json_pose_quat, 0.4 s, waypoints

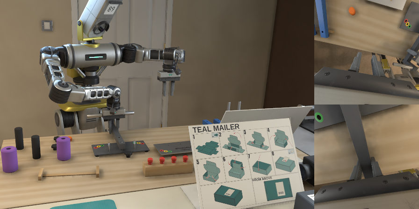R 272 25 32, 1 1 -100, -26 -96 -1, 26. L 339 308 216, 0 1 -100, -26 -97 -1, 30. Base. Camera 1766 -696 670, -80 53 -28, 54 84 4
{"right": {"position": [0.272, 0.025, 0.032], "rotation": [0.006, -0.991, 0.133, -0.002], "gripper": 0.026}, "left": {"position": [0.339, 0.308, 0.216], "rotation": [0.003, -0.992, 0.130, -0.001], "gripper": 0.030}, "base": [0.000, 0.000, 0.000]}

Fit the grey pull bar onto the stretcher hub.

{"right": {"position": [0.271, 0.021, 0.025], "gripper": 0.000}, "left": {"position": [0.338, 0.308, 0.216]}}
